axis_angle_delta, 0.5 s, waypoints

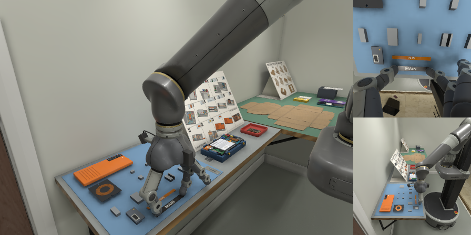R 413 360 827, 0 -1 -100, -6 -100 1, 69, tips 0 -47 176, 30 113 167, 0 45 178, -30 113 166. Base. Camera 131 664 1183, 61 -72 -33, -76 -65 -1

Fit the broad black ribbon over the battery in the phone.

position: 0.0 -0.2 1.0; rotation: 1.00 0.09 0.03 0.2; gripper: 5.4; thumb: 0.0 0.6 -0.1; index: 0.0 -1.1 0.7; middle: 0.0 -0.8 -0.1; ring: 0.0 -0.3 0.2
base: 0.0 0.0 0.0
